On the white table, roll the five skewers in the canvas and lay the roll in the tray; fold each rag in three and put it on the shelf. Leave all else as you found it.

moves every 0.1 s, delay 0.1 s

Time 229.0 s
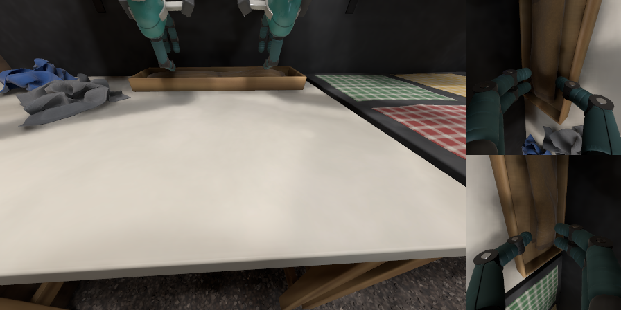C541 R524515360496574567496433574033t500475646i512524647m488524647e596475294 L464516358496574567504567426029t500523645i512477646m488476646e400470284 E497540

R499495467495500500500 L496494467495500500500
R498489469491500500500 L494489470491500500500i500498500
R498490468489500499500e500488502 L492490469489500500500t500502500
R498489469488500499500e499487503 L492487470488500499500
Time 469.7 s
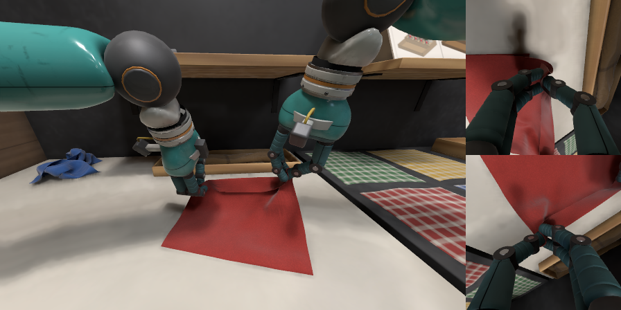C522 R524536315491595529415477548000t500497645i512502647m488504647e603480282 L481549324508590543516456588000t500508646i512493648m488494647e406495272 E495522

hold
hold
hold
R500502501
R501505502499500500500
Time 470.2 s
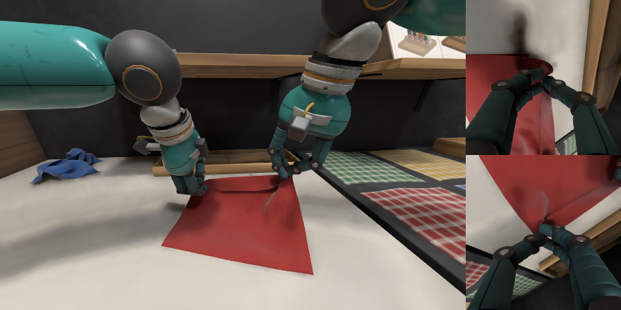C522 R524535316491595529415477548000t500497645i512502647m488504647e603480282 L481549324508590544516456588000t500508646i512493648m488494647e406495272 E495522

R502508503
R502510503498500501500
R502511503498500501500
R502511503498500500500
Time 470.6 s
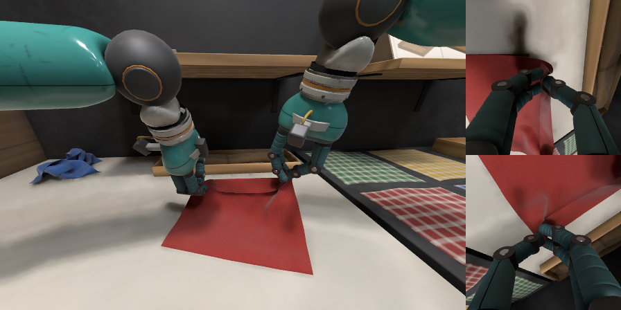C522 R525540317490596527416478549000t500497645i512502647m488504647e603482281 L481549324508590544516456588000t500508646i512493648m488494647e406495272 E495522

R502511501498500500500
R501511499
R501511496499500501500
R501510494498500501500
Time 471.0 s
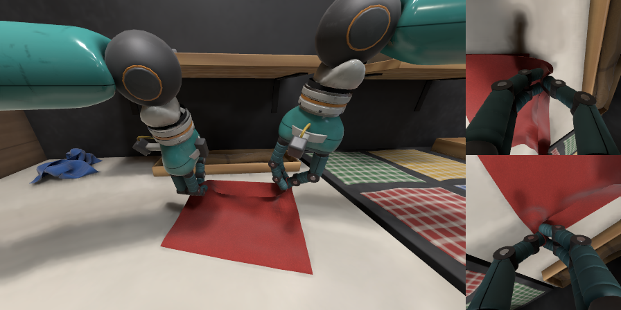C522 R526544317490596525416479549000t500497645i512502647m488504647e604485280 L481549324508590544516456588000t500508646i512493648m488494647e406495272 E495522

R501507495498500500500
R500505497
hold
hold
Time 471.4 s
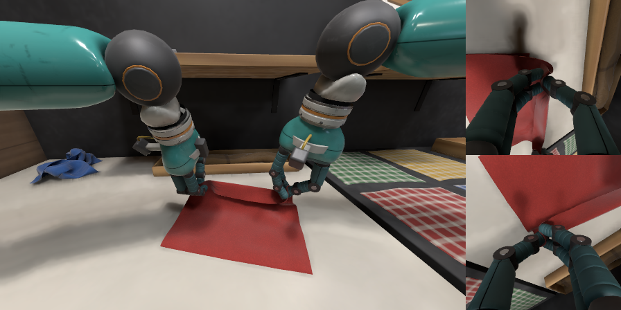C522 R526547315490597523416479549000t500497645i512502647m488504647e604486280 L481549324508590544516456588000t500508646i512493648m488494647e406495272 E495522

hold
R500501498499500500500 L500501499498500501500
R499502497497500501500 L500501498496500501500
R499504495495500501500 L500502496493500501500
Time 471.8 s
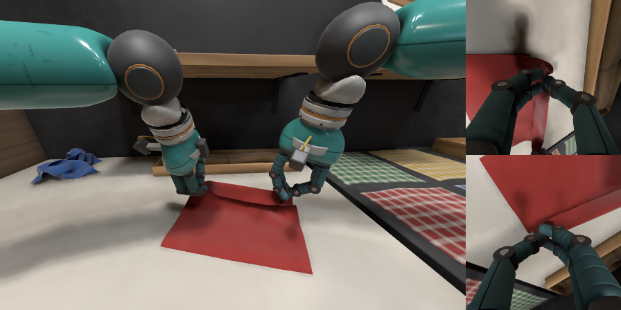C522 R526547314489597520416480550000t500497645i512502647m488504647e604486280 L481549323507592540516460590000t500508646i512493648m488494647e406495273 E495522

R499505494495500501500 L499503495490500502500
R498506493494500501500 L499503495490500502500
R498505492493500501500 L499503496490500502500
R499504492493500501500 L499503495490500502500
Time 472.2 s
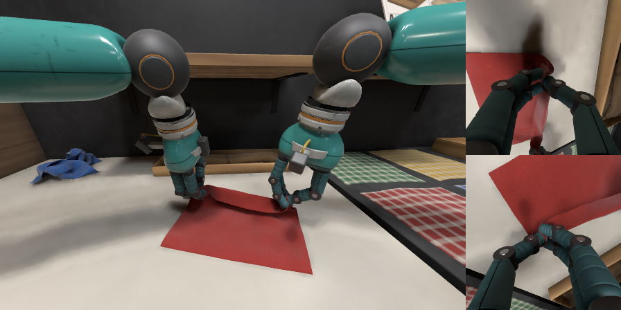C522 R525550311488599512416484552000t500497645i512502647m488504647e603488280 L480551321505596527517473595000t500508646i512493648m488495647e409493274 E495522

R499504492494500502500 L499502495490500502500
R498504492493500502500 L499502495489500502500
R498503492493500501500 L499502495490500501500
R499503494495500501500 L499502496493500501500
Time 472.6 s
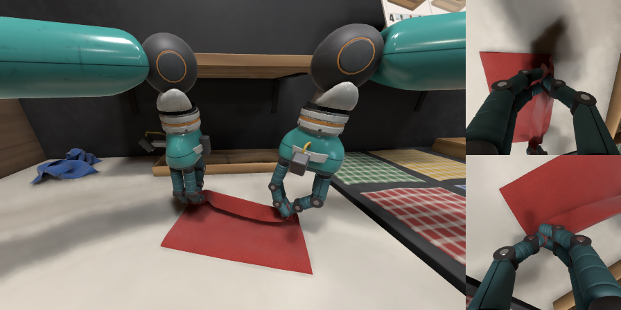C522 R524551307486599501416487553000t500497645i512502647m488504647e603489280 L480552318502599510518490598000t500508646i512493648m488495647e412493276 E495522

R500502496497500501500 L499502497495500501500
R500501498498500500500
L500500500
hold
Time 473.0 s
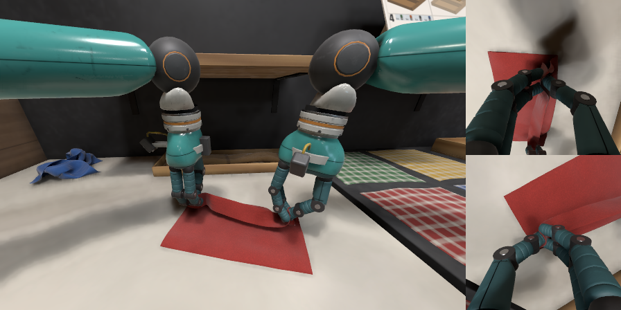C522 R524552306486599499416489553000t500497645i512502647m488504647e603490280 L480552317501600507518493598000t500508646i512493648m488495647e414493276 E495522

hold
R500500499 L500500499498500500500
R500500497498500500500 L500501498496500501500
R499501495497500501500 L499501496494500501500
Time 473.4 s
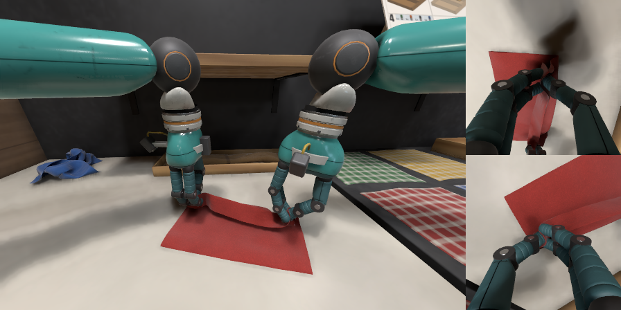C522 R524552305486599498416489554000t500497645i512502647m488504647e603490280 L480552317501600504518496598000t500508646i512493648m488495647e414493277 E495522

R499502494496500501500 L499502494493500501500
R499502493495500501500 L499502494492500502500
R499502493495500501500 L499502495492500502500
R498503493495501501500 L499502495492500501500
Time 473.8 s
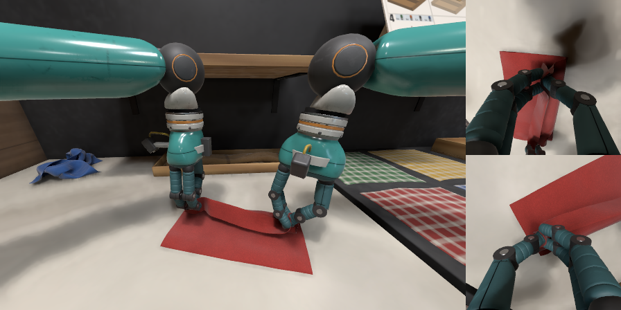C522 R524553302484598491416491554000t500497645i512502647m488504647e603491280 L479553314498600493518507598000t500508646i512493648m488495647e417493278 E495522

R498503494495501501500 L499502494492500501500
R499502495496500501500 L499502496494500501500
R500502496 L499501498496500501500
R500501498499500500500
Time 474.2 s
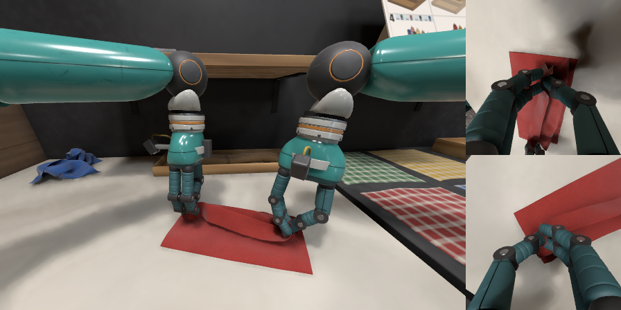C522 R523554300483598486417493555000t500497645i512502647m488504647e603492280 L479554312497599483518517597000t500508646i512493648m488495647e419493278 E495522

L501500499
hold
hold
hold
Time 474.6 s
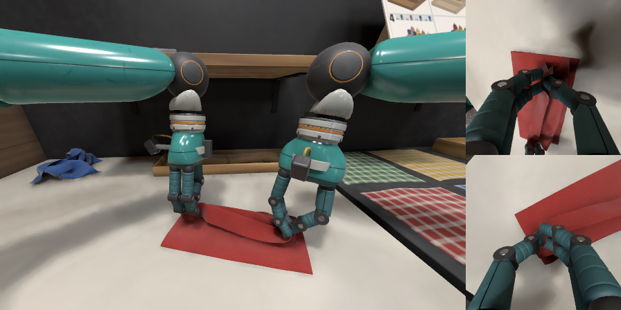C522 R523554300483598486417494555000t500497645i512502647m488504647e602492280 L479554312497599483518517597000t500508646i512493648m488495647e420493278 E495522

R500499501501500500500 L500499501501500500500
R500497502502500500500 L500498502503500500500
R501495503504500499500 L500496504505500499500
R502494504505500499500 L501494505507500498500
R502494505506500499500 L501494505508500498500
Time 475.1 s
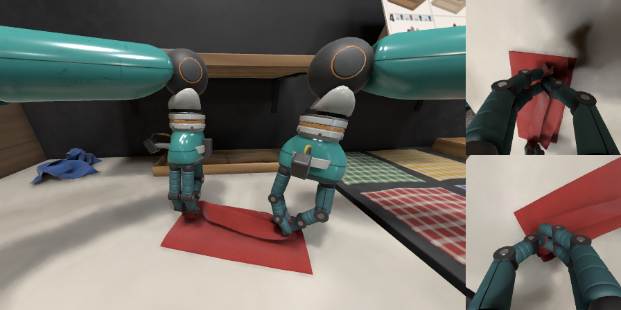C522 R523552301484598491417492555000t500497645i512502647m488504647e603491280 L479552313498600490518510598000t500508646i512493648m488495647e418493278 E495522

R501494506506500499500 L501495505508500499500
R501495507506500499500 L501496506507500499500
R502497508506500499500 L501498507506500499500
R502500507506500499500e501495501 L501501506505500499500
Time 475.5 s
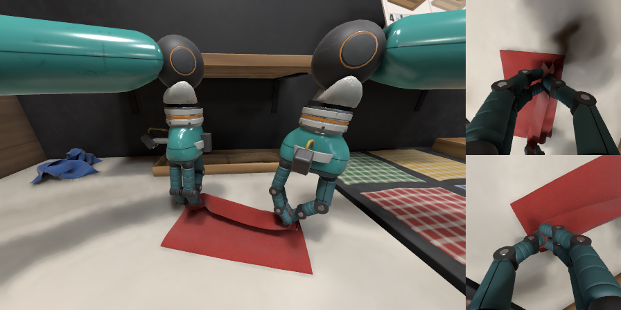C522 R524550304485599499417488554000t500497645i512502647m488504647e604489280 L480550316500600500518500598000t500508646i512493648m488495647e415492277 E495522

R501503506506500499500 L500503505505500499500
R501504504505500499500 L500503504504500499500
R500503502503500499500 L500502503
R500502501
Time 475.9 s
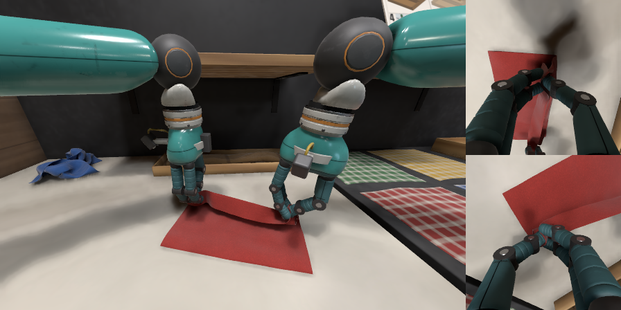C522 R525551306487599507416485553000t500497645i512502647m488504647e604488280 L480551318501600507518493598000t500508646i512493648m488495647e414492277 E495522

hold
hold
hold
R500499499503500500500 L500501499
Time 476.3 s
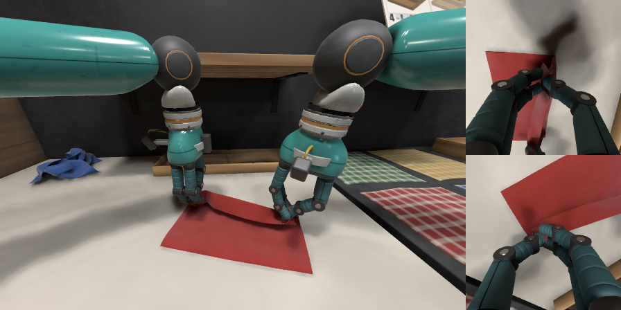C522 R524551307487599508416485552000t500497645i512502647m488504647e604488280 L480552318501600507518493598000t500508646i512493648m488495647e414492277 E495522

R500499499505500499500 L500501499501500500500
R500499497508500498500 L500501499
R499498496511500498500 L500502498501500500500
R500498496512500498500 L500502498501500500500
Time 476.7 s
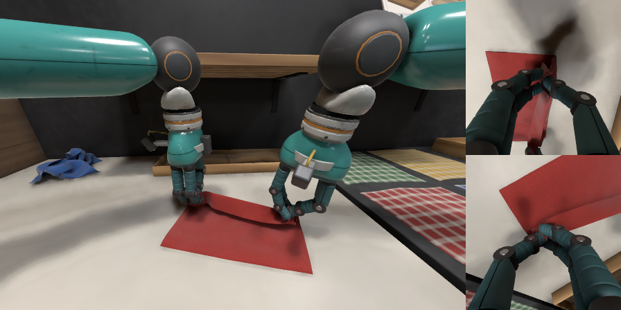C522 R524550306489598519416481550000t500497645i512502647m488504647e604488280 L480552318501600508518492598000t500508646i512493648m488495647e414493276 E495522

R500499496512500498500 L499502498502500500500
R499499496512500498500 L499502498
R499499496512500497500 L499502498501500499500
R499499497512500497500 L500502498501500499500
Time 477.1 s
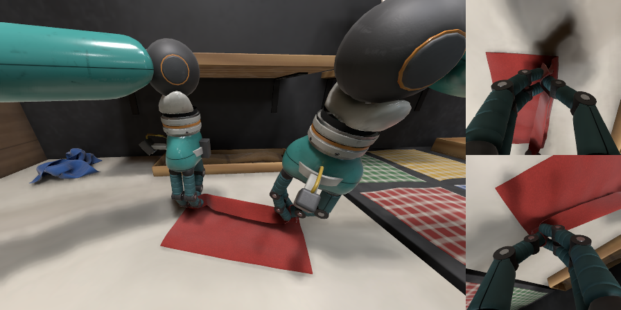C522 R524550305493592539415474546000t500497645i512502647m488504647e604490280 L480553317502599510518490598000t500508646i512493648m488495647e412494276 E495522

R499499496512500498500 L500502497501500500500
R500500496512500498500 L499503497501500500500
R500500496513500497500 L499503497502500500500
R499500496513500497500 L500503497
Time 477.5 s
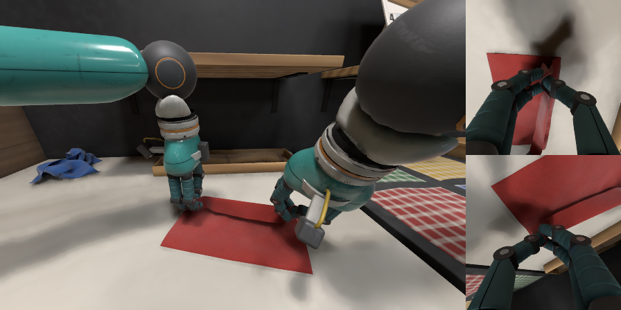C522 R524549303495584554414469541000t500497645i512502647m488503647e601494280 L479554316502599512518488598000t500508646i512493648m488495647e411494275 E495522

R499501497511500498500 L500503497501500500500
R499501498509500499500
R500500498506500499500 L500501499
L500500499501500500500
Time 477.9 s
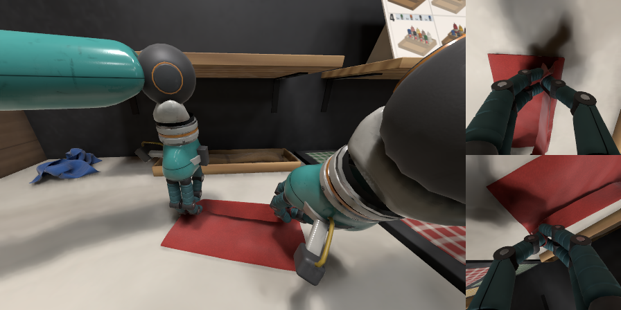C522 R524549302497576565413466536000t500497645i512502647m488503647e599497280 L479555315502599513518487597000t500508646i512493648m488495647e411495275 E495522

hold
hold
hold
R500500500498500500500
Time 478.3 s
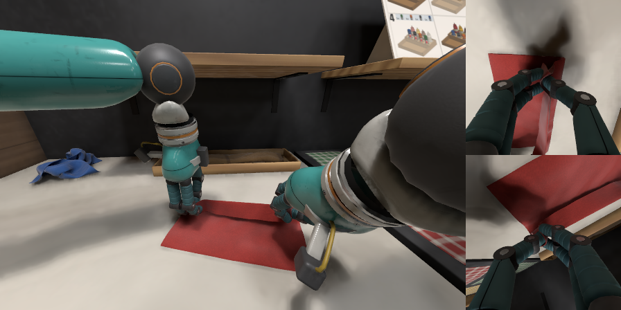C522 R524549302497576565413466536000t500497645i512502647m488503647e599497280 L479555315502599514518486597000t500508646i512493648m488495647e410495274 E495522

R500500501494500501500
R500500502489500502500e506487500 L500500500499500500500
R501499502486500503500
R501499502484500503500 L500501500499500500500
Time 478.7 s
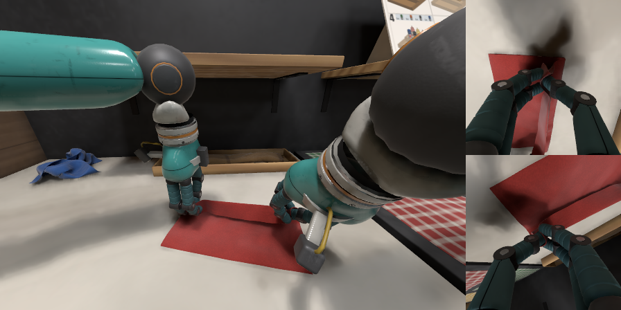C522 R524549303495585553414469541000t500497645i512502647m488503647e601493280 L479555315502599513518487597000t500508646i512493648m488495647e411495274 E495522

R500500502483500503500
R500499502483500503500 L500500499499500500500
R500500502484500503500
R500500502484500503500 L500500500499500500500
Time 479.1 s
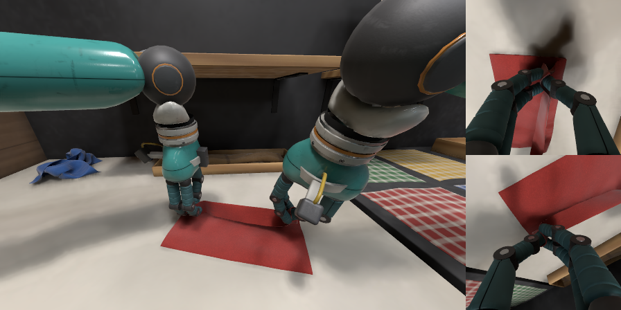C522 R524550303491595530415477548000t500497645i512502647m488504647e604489280 L479555314502599512518488598000t500508646i512493648m488495647e411495274 E495522

R500500502483500503500
R500500502483500503500 L500500500
R500500502483500504500 L500500500499500500500
R500500501483500504500
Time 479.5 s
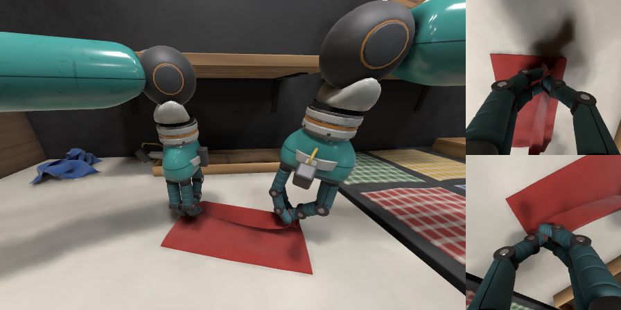C522 R524550303487599505416486553000t500497645i512502647m488504647e604488280 L479556314502599510518489598000t500508646i512493648m488495647e411495275 E495522

R500501500484500503500 L500500499499500500500
R500501500484500503500 L500501499
R500501500483500503500 L500501499499500500500
R500501500483500503500 L500501499
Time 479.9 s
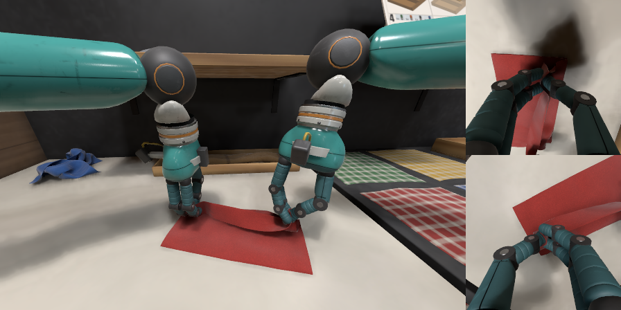C522 R523550303482596480417496555000t500497645i512502647m488504647e601490281 L479556314502600509518491598000t500508646i512493648m488495647e411495275 E495522

R500502500484500503500 L500501499499500501500
R500502500484500503500 L500501499498500501500
R499501500484500502500
R499500500488500502500 L499500500
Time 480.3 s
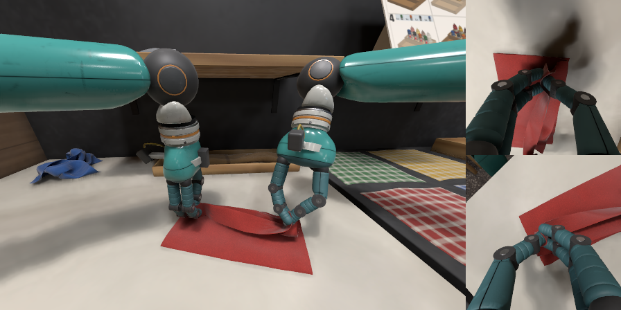C522 R523550302478588457417506555000t500498645i512502646m488504647e596493283 L479556314501600507518493598000t500508646i512493648m488495647e412495275 E495522

R500500500492500502500
hold
L500501500
hold
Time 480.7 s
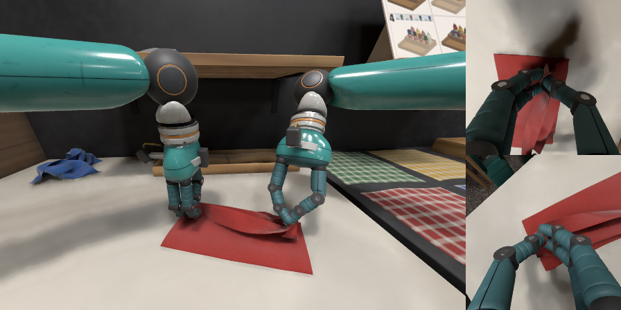C522 R523550302477584451416508554000t500498645i512502646m488504647e595494283 L479556314501600507518493598000t500508646i512493648m488495647e412495275 E495522

hold
hold
R500500500502500499500 L500500500498500500500
R500499501505500499500 L500499500497500500500
R501498503508500498500 L500499501495500501500
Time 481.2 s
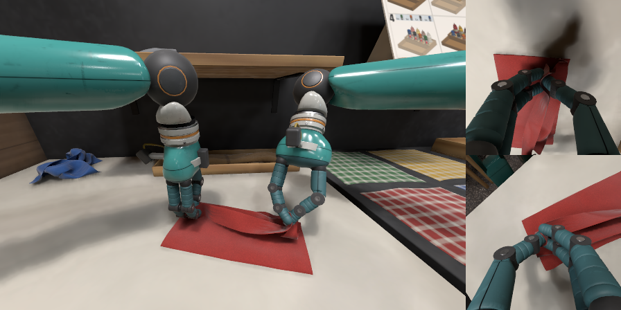C522 R523550302477585453416508554000t500498645i512502646m488504647e596494283 L479556314501600505518495598000t500508646i512493648m488495647e412495275 E495522

R501498503511500498500e509489499 L501499501494500501500
R501498503513500498500 L501500502493500501500
R501498503513500498500 L500500501492500502500
R501498504513500498500 L500499501492500502500
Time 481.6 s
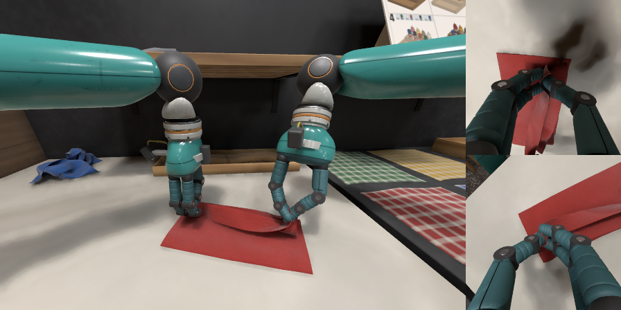C522 R524549304480593468417501555000t500498645i512502647m488504647e599489282 L479556314499600496518504598000t500508646i512493648m488495647e417495277 E495522

R501500503513500498500 L500499501493500501500
R501501503514500497500 L500500501492500501500
R500501503513500497500 L500501500492500502500
R501502503511500498500 L500502499493500501500
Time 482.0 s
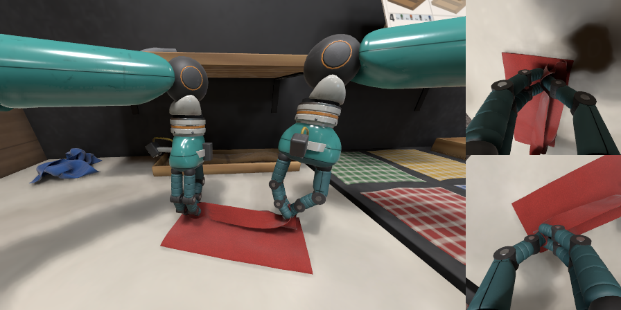C522 R524549306484598490416492554000t500498645i512502647m488504647e602487281 L479556314497598482518518597000t500508646i512493648m488495647e422494279 E495522

R501504503509500499500 L500503499495500501500
R500505501506500499500 L500505498500500500500
R500505500 L499506497506500499500
R499504499 L498506497510500499500
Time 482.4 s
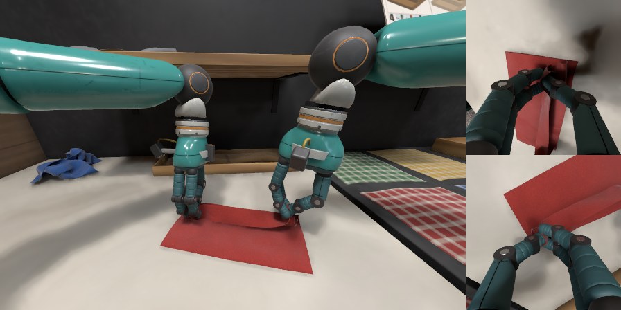C522 R524551307486599499416488553000t500498645i512502647m488504647e603488280 L479557313497598480518520596000t500507646i512493648m488495647e421495278 E495522

R499503499 L499507497511500498500
R500502500 L499507497509500498500
L500506497506500499500
R500501501 L501506498503500499500
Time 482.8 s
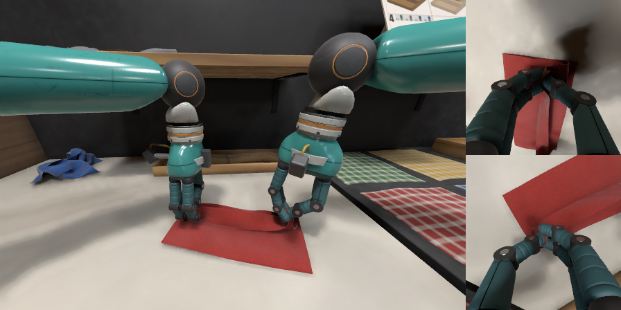C522 R524553307485599499416488553000t500498645i512502647m488504647e603489281 L479558312499600495518506598000t500507646i512493648m488495647e415496276 E495522

hold
R500500500 L500503500
hold
hold
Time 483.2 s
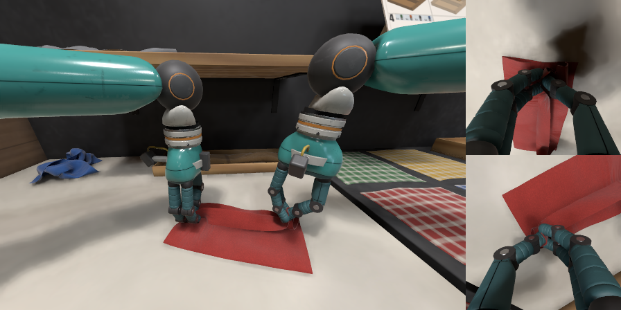C522 R524553306485599499416488553000t500498645i512502647m488504647e603488281 L479559312500600497518503598000t500507646i512493648m488495647e415496276 E495522

R501497501498501500500 L500501500499500500500
R501494502495500501500 L500499501498500501500
R500490504491500502500 L500496502496500501500
R500487505488500502500 L501492503495500501500
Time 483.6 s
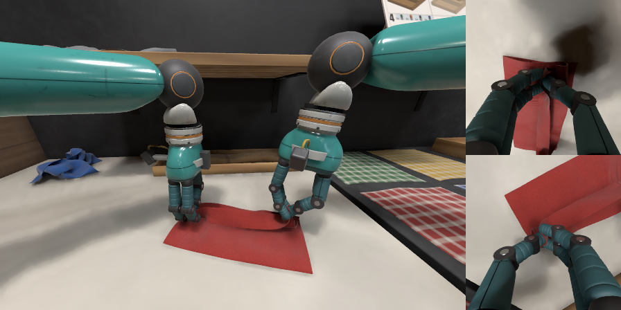C522 R524550307484598492417491554000t500498645i512502647m488504647e602488281 L479557313499600494518507598000t500507646i512493648m488495647e416496277 E495522

R500486505487500502500 L501489504495500501500
R499486505487500502500 L501489505494500501500
R499486505487500502500 L501489506493500501500
R499487506488500503500 L501488506494500501500
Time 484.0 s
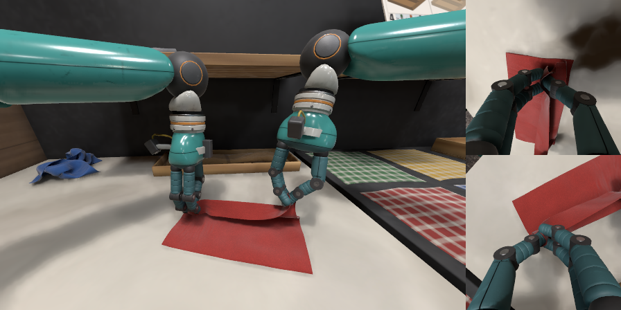C522 R524543309481593470417500555000t500498645i512502647m488504647e598486284 L479552315497599483518517597000t500507646i512493648m488495647e421493279 E495522

R499490504491500502500 L501491505496500501500
R500494502494500501500 L501495503497500501500
R500497501497500501500 L501497501498500500500
hold
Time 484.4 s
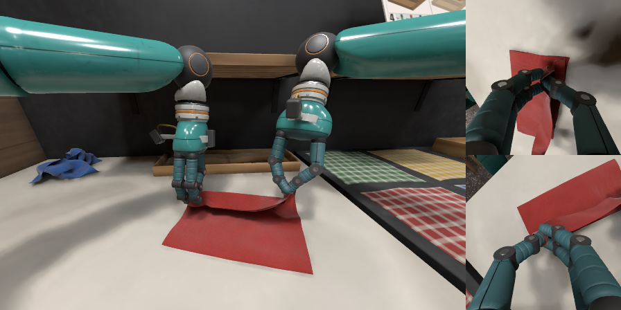C522 R524540310479590463417503555000t500498645i512502647m488504647e595486285 L480550316496598479518521596000t500507646i512493648m488495647e424491280 E495522

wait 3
Lt500473484i500523488m500521489
Lt500484490i500513492m500511493
Lt500506498i500493498m500491499
Lt500521499i500482498m500478499
Lt500525500i500478500m500474500
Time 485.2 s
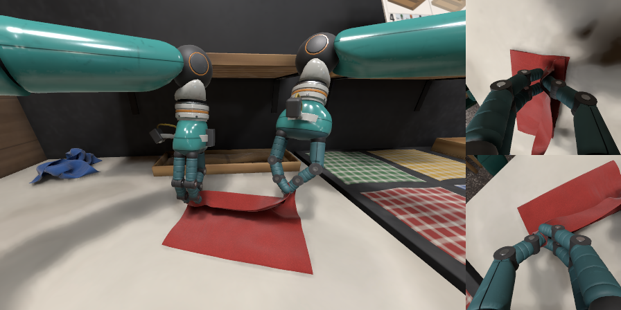C522 R524540310479591463417503555000t500498645i512502647m488504647e595486285 L480550316496598480518521596008t500513645i512488646m488488646e424491280 E495522

Li500480501
Lt500509500i500490500m500491500
Lt500502500i500496500
hold
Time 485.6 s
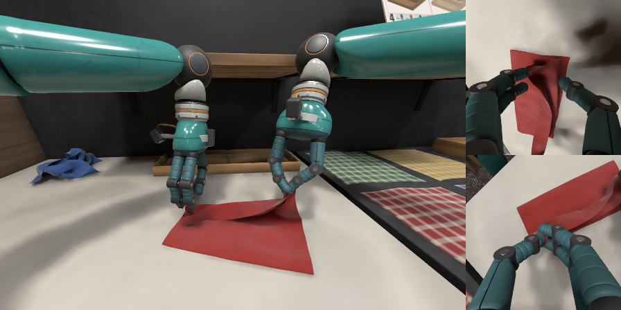C522 R524540310479591463417503555000t500498645i512502647m488504647e595486285 L480550316496598479518521596046t500532645i512470646m488469646e424491280 E495522

L500500499
L500499499
hold
hold
L499500499
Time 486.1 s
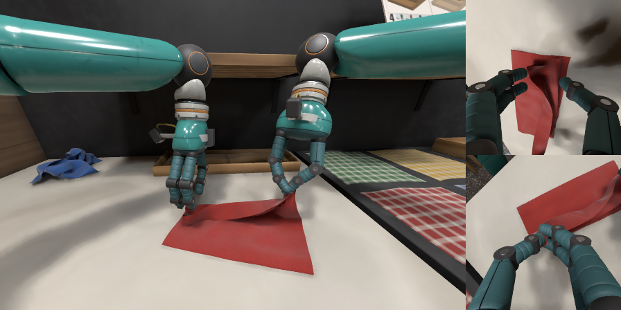C522 R524540310479591463417503555000t500498645i512502647m488504647e595486285 L480549315496598479518521596045t500532645i512470646m488469646e424491280 E495522

L499499499
hold
hold
L501500499
